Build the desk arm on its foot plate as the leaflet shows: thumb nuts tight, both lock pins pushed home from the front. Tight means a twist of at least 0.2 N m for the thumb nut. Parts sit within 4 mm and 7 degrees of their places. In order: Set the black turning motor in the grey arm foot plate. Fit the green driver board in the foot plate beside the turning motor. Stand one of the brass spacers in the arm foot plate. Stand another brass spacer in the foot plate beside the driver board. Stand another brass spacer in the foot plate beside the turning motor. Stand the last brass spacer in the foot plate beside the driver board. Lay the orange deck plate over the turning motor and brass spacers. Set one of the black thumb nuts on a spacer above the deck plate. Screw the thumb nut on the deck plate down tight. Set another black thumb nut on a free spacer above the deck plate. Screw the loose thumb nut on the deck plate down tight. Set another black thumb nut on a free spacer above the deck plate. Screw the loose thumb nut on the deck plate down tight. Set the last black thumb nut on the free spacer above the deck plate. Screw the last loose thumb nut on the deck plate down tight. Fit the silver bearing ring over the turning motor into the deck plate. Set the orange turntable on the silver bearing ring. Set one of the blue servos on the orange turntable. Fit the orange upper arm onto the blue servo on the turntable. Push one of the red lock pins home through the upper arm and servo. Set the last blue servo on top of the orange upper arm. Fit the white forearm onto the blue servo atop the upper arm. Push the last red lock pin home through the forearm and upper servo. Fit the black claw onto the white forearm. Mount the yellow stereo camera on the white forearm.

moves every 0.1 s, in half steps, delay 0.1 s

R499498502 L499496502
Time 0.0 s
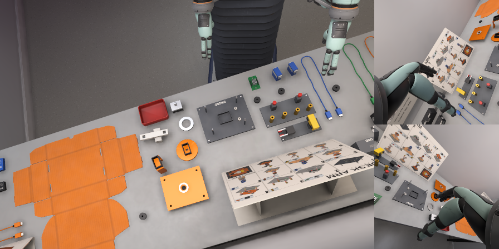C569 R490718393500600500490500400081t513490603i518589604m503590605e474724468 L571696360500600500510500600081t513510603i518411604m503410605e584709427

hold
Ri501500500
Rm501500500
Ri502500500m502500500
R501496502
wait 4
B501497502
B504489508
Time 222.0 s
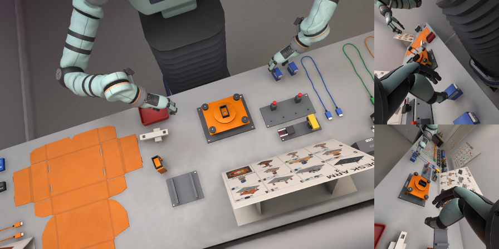C569 R448728340500600499598500480034t513516605i520562605m506563606e368717374 L551763392500600500590500544030t513482604i520440605m506439605e595681458

R456476491500512500500
R481488497
hold
hold
hold
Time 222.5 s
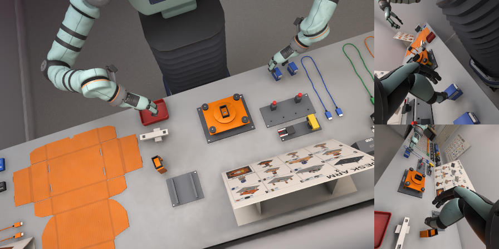C569 R438723338500600500596499471034t513516605i520562605m506563606e359712376 L551763392500600500590500544030t513482604i520440605m506439605e595681458

L501512502498504499500
L501530504498506499500
L501536504500504500500e498522484
L501536502t500498500i500503500m500502500e498520484
L500526500t500496500i500505500m500505500e498520492
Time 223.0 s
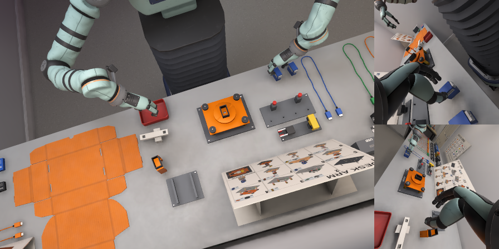C569 R438723338500600500596500471034t513516605i520562605m506563606e359712376 L551768393500600500591500541030t513482604i520440605m506439605e595685456

L499516502t500496500i500505500
L499506502t500496500i500505500m500505500
Lt500496500i500505500m500505500
Li500505500m500505500
Lt500501500i500501500m500505500
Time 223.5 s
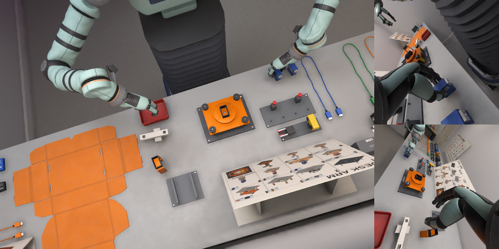C569 R438723338500600500596500471034t513516605i520562605m506563606e359712376 L551773392500600500591500541019t513477604i520446606m506446605e595688455

Lt500497499i500502499m500501499
Lt501490497i499505498m500503498
Lt501483495i499507497m499505497
Lt501483495
L499486502i499508498m499506498
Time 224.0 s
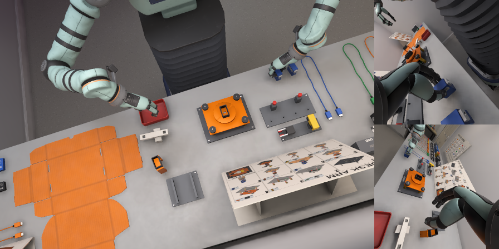C569 R438723338500600500596500471034t513516605i520562605m506563606e359712376 L552773392500600500591500541016t513476604i520448605m506448605e595688455

L499462502
L485444492500502500500t502485496
L463434473500504500500m500507497
L442432454500506500500
L426436442500506500500
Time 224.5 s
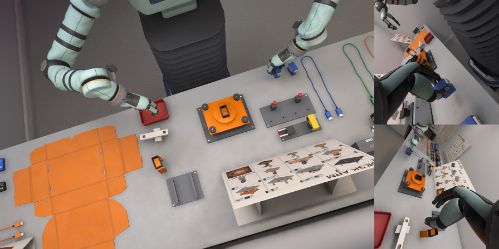C569 R438723338500600500596500471034t513516605i520562605m506563606e359712376 L548763390500600500592500540015t513475604i520448606m505447605e595683454

L416446436500506500500
L413456433500508500500
L410464429500508500500
L408470430498506501500e462516400
L408474430498506501500e451512399
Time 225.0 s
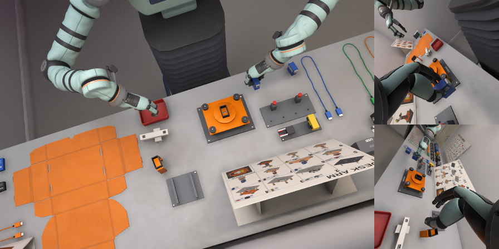C569 R438723338500600500596500471034t513516605i520562605m506563606e359712376 L525750371501600500594499534015t513475604i520448606m505448605e590686432

L408476430498506501500e444510403
L415480434498504501500
L429492445498504501500
L453508463
R501496502 L479524483
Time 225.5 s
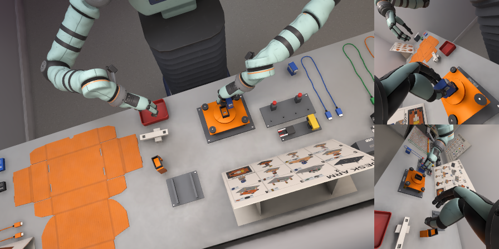C569 R438723338500600500596500472034t513516605i520562605m506563606e359712376 L502745352501600501596499529015t513475604i520448606m505448605e575689407

L495524497
L501510504
hold
L501498502
hold
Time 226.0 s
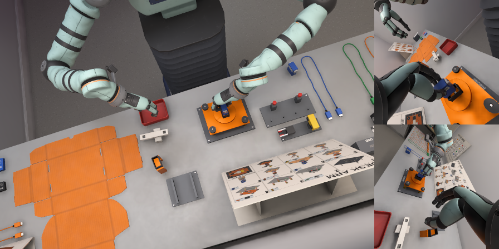C569 R438723338500600500596500471034t513516605i520562605m506563606e359712376 L499750350501600500596500528015t513475604i520448606m505448605e572692405

L501498504501502502500
L504500505504502505500
L505504505504500505500
L503508503
L501510502
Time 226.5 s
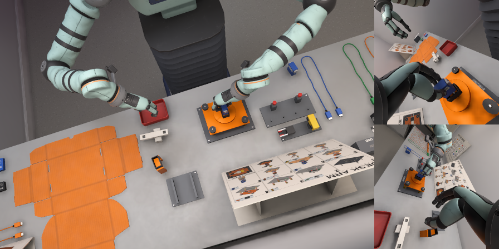C569 R438723338500600500596500471034t513516605i520562605m506563606e359712376 L499750350498600502596502528015t513475604i520448606m505448605e572694406

L501512502
L501514502
L499514502
L501512504
L501508504
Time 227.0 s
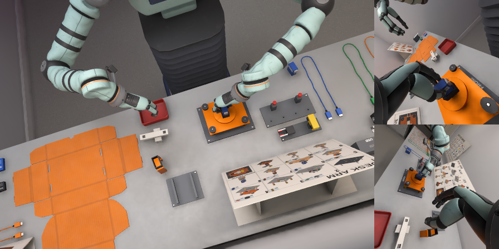C569 R438723338500600500596500471034t513516605i520562605m506563606e359712376 L499755350498600502596502528015t513475604i520448606m505448605e572697406

L501504502
hold
hold
R501512487500490500500t500499500i500501500m500501500 Lt501489497i499507498m500505498
R502528468500480500500 Lt500496499i500502499m500502499
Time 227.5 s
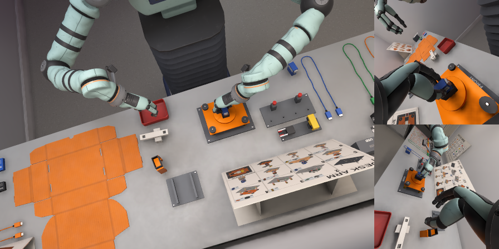C569 R438723338500600500596500473034t513516605i520562605m506563606e359712376 L499756350498600502596502528015t513475604i520448606m505448605e572698406

R502544448500468500500 Lt500501500i500499500m500499500
R502558431500456500500 Lt500501500i500499500m500499500
R501566421498450501500e571518466 Lt500502500i500498500m500498500
R500568419498450501500e582508459 Lt500502500i500497500m500498500
R502566425498452501500e587492453 Lt500504500i500494500m500495500
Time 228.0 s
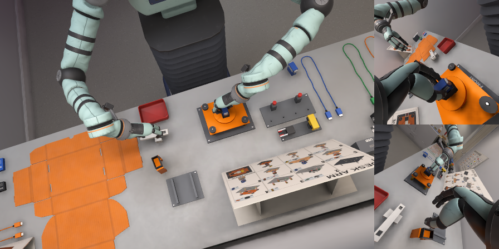C569 R438739320501600501599499510036t513515604i520563605m506564606e372717371 L499756350498600502596502528020t513478604i520446606m505445605e572698406

R502560431496456501500e591480452 Lt500503500
R500542448496466501500
R502526468497478503500 L499492504
R501510487497488503500 L499474504
R499498498 L508454506500498500500
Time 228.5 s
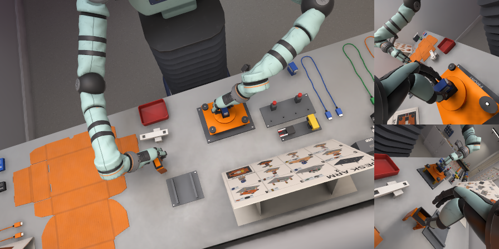C569 R438753305500600501591499542036t513515604i520563605m506564606e392712360 L499755350498600502596502528028t513481604i520440606m505441605e572697406

L538446517500488500500
L572444528500480500500
R501496504 L593448537500476500500
L602452540500472500500
L602454540502472499500e551444586
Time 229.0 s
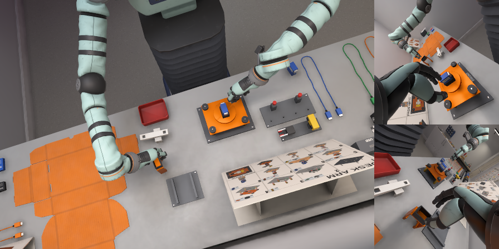C569 R438753304500600500591500542036t513515604i520563605m506564606e393712360 L516742356498600500590502543028t513481604i520440606m505441605e583687417

L602454540501472498500
L602452540501472498500
L600452539502472499500
L597454537502472499500
L591458537501474498500
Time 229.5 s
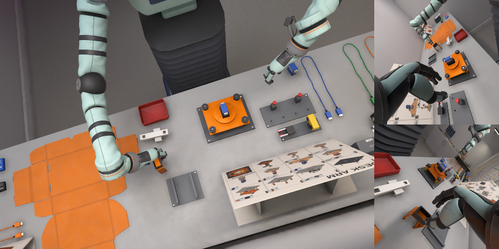C569 R438753304500600500591500542036t513515604i520563605m506564606e393712360 L544729367499600500575501566028t513481604i520440606m505441605e594672443

L570466528499482498500
L544476517500488500500
L521488509502494499500
hold
hold
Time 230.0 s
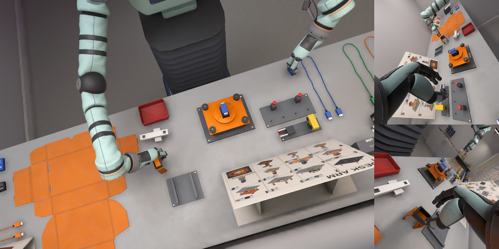C569 R438753304500600500591500542036t513515604i520563605m506564606e393712360 L558723372499600500566500575028t513481604i520440606m505441605e594664457

hold
R497512503500502500500
R495528505
R497534505499502498500
R497534503t500503500i500497500m500496500
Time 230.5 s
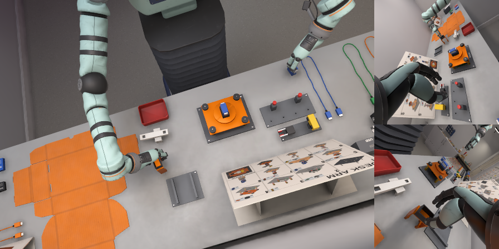C569 R438757305500600500591500541036t513515604i520563605m506564606e394713360 L558723372499600500566500575028t513481604i520440606m505441605e594664457

R499526502t500505500i500495500m500494500
R499516502t500505500i500495500m500494500
R499506502t500505500i500495500m500494500
Rt500504500i500495500m500494500
Rt500499500i500495500m500499500
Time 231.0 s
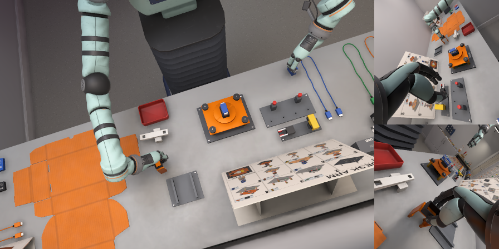C569 R438763305501600500591499541025t513520605i520557605m506557606e395715361 L558723372499600500566500575028t513481604i520440606m505441605e594664457

Rt500502500i500499500m500498499
Rt501510498i500497499m500495498
Rt502518495i499495498m499492497
R499492502t502521493i499492497m499490496
R499470502t501519494i499491497
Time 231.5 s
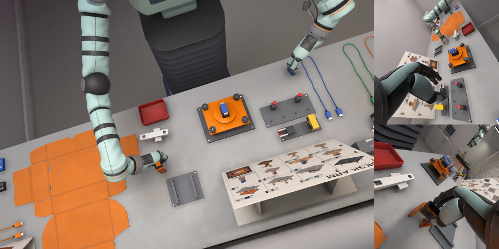C569 R438763305501600500591499541022t513521604i520556605m505555606e395715361 L558723372499600500566500575028t513481604i520440606m505441605e594664457

R498448509500502500500t501519494i499490497m500489496
R503438543500506500500 L499496502
R508440581500512500500
R511446607502516499500
R510454611504516499500
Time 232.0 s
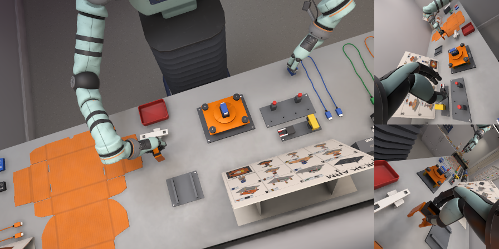C569 R439749316499600499594501534021t513522604i520555605m506555606e384718366 L558723372499600500566500575028t513481604i520440606m505441605e594664457

R508466589503512497500
R506478560503506497500
R505488532504502499500
hold
hold
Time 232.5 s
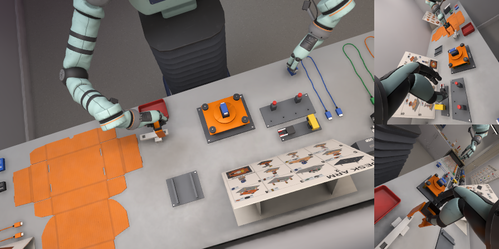C569 R441743334500600500596500527021t513522604i520555605m506555606e371721374 L558723372499600500566500575028t513481604i520440606m505441605e594664457

hold
R499496502
R499486502e493478496 L499486502e500496500
R499472502e481446493 L499472502e501490502
R498458501e479424493 L499458502498500499500e501484504
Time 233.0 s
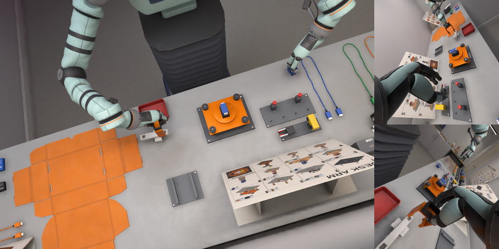C569 R441741334500600501596500527021t513522604i520555605m506555606e370719373 L558721372499600500566500575028t513481604i520440606m505441605e594663457

R497448503e484418494 L499448504e501478504
R497446503e489424497 L497448505e500476500
R499452502e494436500 L499452502e499476498
R500458500e498444501 L500460500e499476496
R500460500e498446501 L499460498e499476496
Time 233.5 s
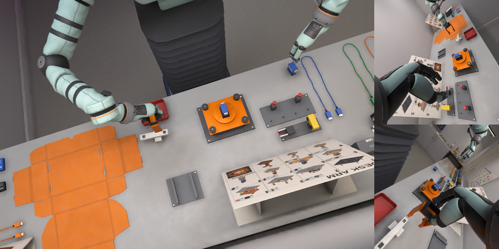C569 R441728334500600500596500527021t513522604i520555605m506555606e366698372 L558708372500600499566501575028t513481604i520440606m505441605e594657458

R500462500e499450502 L498462501e499476498
R498462501e499450502 L499462502e499476498
R499460502e498446501 L499460502e499478498
R499466502e499450502 L499466502e499482496
R499478502e501462502 L499478502502500499500e499490496
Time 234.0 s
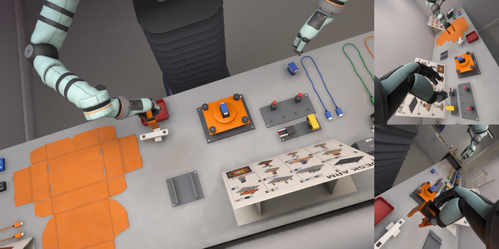C569 R441717334500600501596500527021t513522604i520555605m506555606e366683372 L558698372500600499566501575028t513481604i520440606m505441605e594649459

Re500480500 L498492501
hold
hold
hold
hold
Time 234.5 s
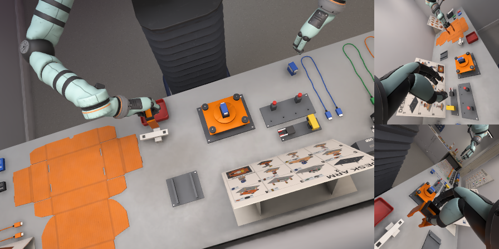C569 R441716334500600501596500527021t513522604i520555605m506555606e365678372 L558697372500600500566500575028t513481604i520440606m505441605e594648458

R519498509 L497522505
R544504515 L497554505
R570508520 L499582504
R590512527 L501600504498498501500
R602514532500502500500 L501586504
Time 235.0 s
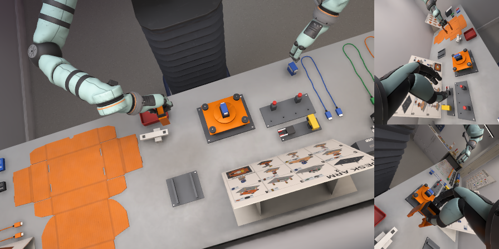C569 R453718337500600501596500527021t513522604i520555605m506555606e371680370 L558711372500600500566500575028t513481604i520440606m505441605e594654458

R605514533 L499558504
R605514533 L497526505
R605514533498500499500 L497504503
R603514534
R600514532t503519494
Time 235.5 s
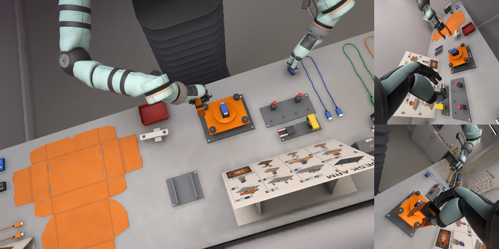C569 R483724346499600501596500527021t513522604i520555605m506555606e392685365 L558723373500600500566500575028t513481604i520440606m505441605e593662457

R582520527
R559526519
R530528510
R508528506
R499518502
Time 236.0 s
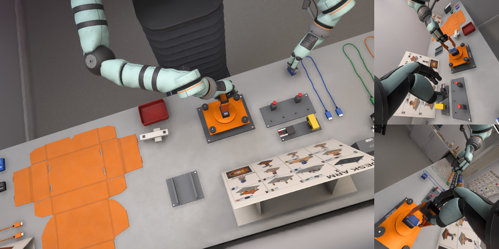C569 R500731351499600501596500527021t514521604i520555605m506555606e410688367 L559723373500600500566501575028t513481604i520440606m505441605e593661457

hold
hold
hold
R498500499502498499500t500520494
R497502497
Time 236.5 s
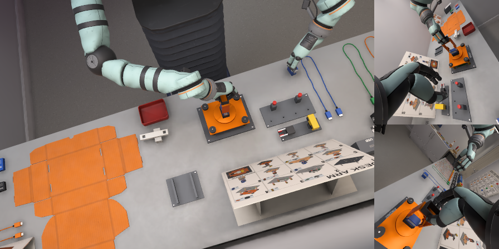C569 R500733350500600500596500527021t514521604i520555605m506555606e410690367 L558723373500600500566500575028t513481604i520440606m505441605e593661457

R496502495504496499500
R496500495504494499500
hold
hold
hold
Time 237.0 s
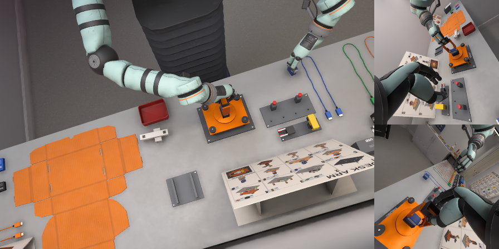C569 R500734349500600503595499530021t513521604i520555605m506555606e412690368 L558723373500600500566500575028t513481604i520440606m505441605e593661457

R498498501500502500500
R498498501501504502500
R498500501501504502500
R498500501
R499502502
R499502502
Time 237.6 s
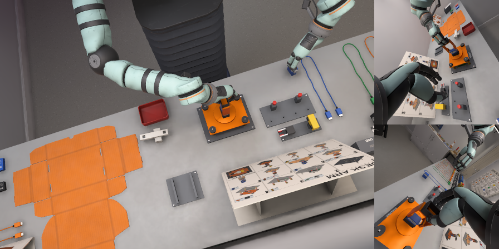C569 R500735349499600503596500528021t513521604i520555605m506555606e412690368 L558723373500600500566500575028t513481604i520440606m505441605e593661457

R498500501
R498500499
R498502499
hold
R497500503
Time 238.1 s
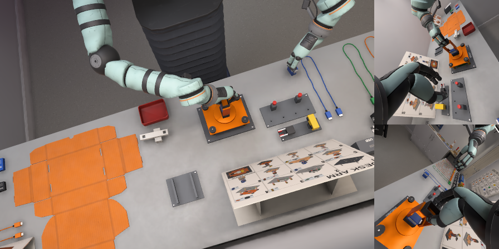C569 R500736349499600503596500528021t513521604i520555605m506555606e413690368 L558723373500600500566500575028t513481604i520440606m505441605e593661457

R497502503
R495504505498500499500
R496504507493500498500
R496504509491500498500
R496504507
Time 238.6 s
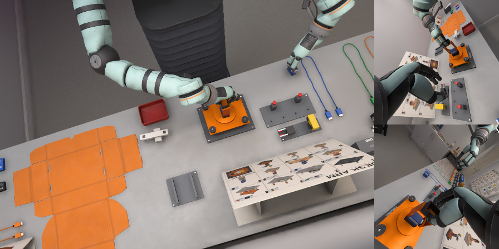C569 R500738349500600501596500528021t513521604i520555605m506555606e412692369 L558723373500600500566500575028t513481604i520440606m505441605e593661457

R497506503
R498508501
R499506502
hold
R496498501
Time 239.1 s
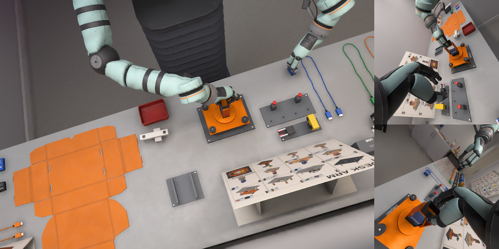C569 R500740350500600499596500528021t513521604i520555605m506555606e411693370 L558723373500600500566500575028t513481604i520440606m505441605e593661457

hold
hold
Rt501513497i499494499m499493498 L503518497500504500500t500498500i500502500
Rt500503500i500499500m500498500 L512544490500510500500t500494499i499504499m500502499
Rt500499500i500501500m500501500 L520570482500514500500t500498500i500502500m500501500
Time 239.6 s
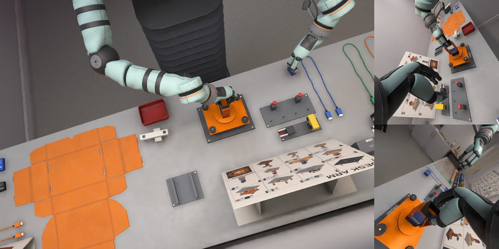C569 R500740350500600499596500528022t513521604i520555605m506555606e411693370 L559724372500600500567500575028t513481604i520441606m505441605e593663457

Rt500499500i500502500m500501500 L525592479500518500500t500496499i500503499m500502499
Rt500499500i500502500m500502500 L529600477499520498500t500502500i500499500m500500501
Rt500498500i500503500m500503500 L527594478499518498500i500499500
Rt500496500i500504500m500506500 L519572485498514499500t500502501
Rt500498500m500504499 L512546490498510499500
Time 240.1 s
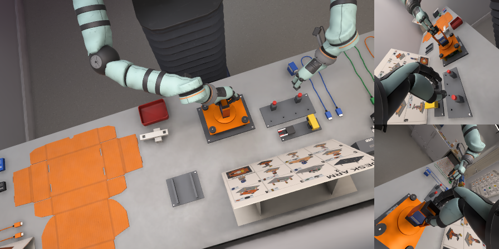C569 R500740350500600499596500528027t513519605i521558605m506558606e411693370 L566749366498600501578501562023t513478604i520443605m505442605e585681447

L505520496
R497494503
R497476503t500501500m499500500
R492458500500502500500
R461456492500510500500
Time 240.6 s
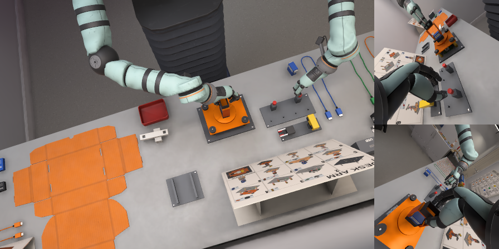C569 R500738350500600499596500528033t513517605i521561605m506562605e411692369 L568756365499600500581501559024t513479605i520442605m505442606e582686444

R423462486500520500500e422498497
R400470484502526499500
R389478481502528499500
R386480479502528499500
R386482479502530499500
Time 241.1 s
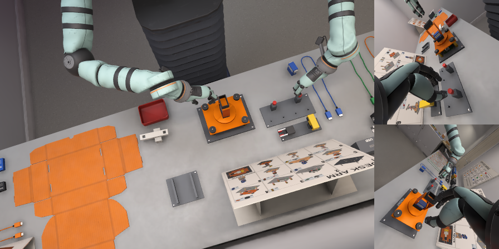C569 R480729346500600499600500509032t513517605i521561605m505562605e389690369 L568756365499600500581501559024t513479605i520442605m505442606e582686444

R386482479502530501500
R389482481502528501500
R393482482501528502500
R402482483501526502500e430476538
R426486487502520499500
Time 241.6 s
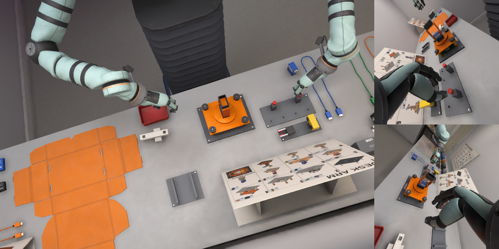C569 R449725340500600499598500481032t513517605i521561605m505562605e362684378 L568756365499600500581501559024t513479605i520442605m505442606e582686444

R452492491502512499500
R476496496501506502500
R492496500 L500498500
hold
hold
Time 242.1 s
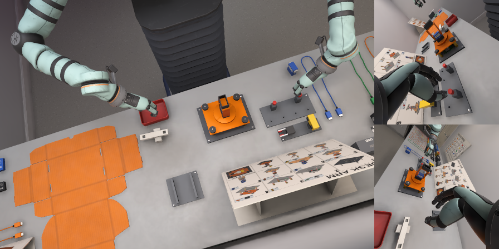C569 R438723338500600500596500471032t513517605i521561605m505562605e354680383 L568756365499600500581501559024t513479605i520442605m505442606e582686444

L499514502499500498500
R499498502 L499532502501500498500
L501536502
L501534502t500496500i500502500m500504500
L501528502t500494500i500505500m500506500
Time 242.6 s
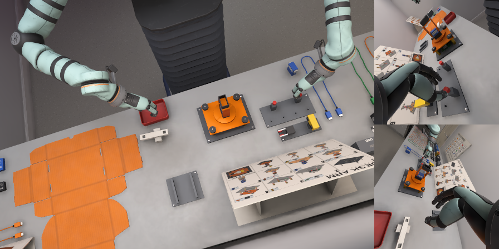C569 R438723338500600500596500471032t513517605i521561605m505562605e354680383 L568762365500600500581500559024t513479605i520442605m505442606e580689442

L501518502m500506500
Lt500495500i500505500m500506500
L499500502t500495500i500505500m500506500
Lt500495500i500505500m500506500
Lt500499500i500505500m500502499
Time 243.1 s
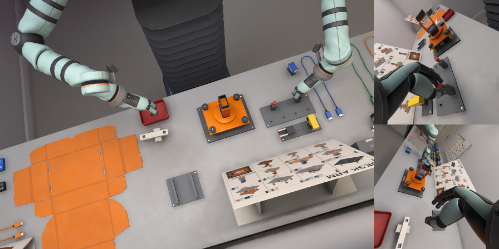C569 R438723338500600500596500471032t513517605i521561605m505562605e354680383 L568767365500600500581500559010t513472605i520449605m505450606e577692441

Lt500496499i500501500m500502499
Lt501492497i499502499m500504498
Lt501491497
Lt500493498
L500496500t500494498
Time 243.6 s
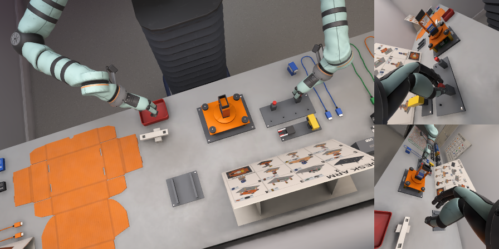C569 R438723338500600500596500471032t513517605i521561605m505562605e354680383 L568767365500600500581500559007t513471605i520450606m506452606e577692441

hold
L501496502i499503499
hold
hold
Lt500493498
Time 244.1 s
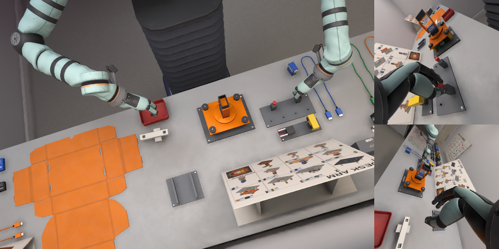C569 R438723338500600500596500471032t513517605i521561605m505562605e354680383 L569767365500600500581500559007t513471604i520450606m506452606e577692441

L499484502
L499462502
L496440501499500498500i500504499
L494424502497502497500t500492498e531454516
L471434508489508489500m499504498
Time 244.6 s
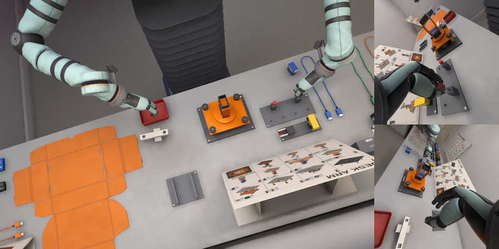C569 R438723338500600500596500471032t513517605i521561605m505562605e354680383 L568759365501600500581499559007t513471604i520450606m506452606e581688443

L436466518477518475500
L411490524466526466500
L401498525460528461500i499504498
L399500524458530462500e486538533
L399500524458532462500e468566536
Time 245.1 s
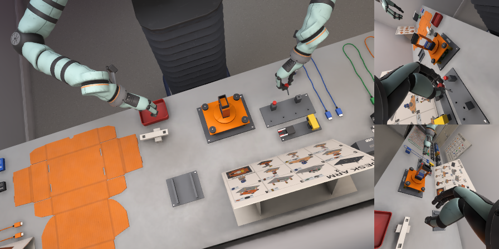C569 R438723338500600500596500471032t513517605i521561605m505562605e354680383 L552751368524593474589490545006t513470605i520451605m505452606e586682452

L401502523458530460500e454580538
L403502523457528458500
L406502522457528458500
L406504522457528458500
L406506522457528458500
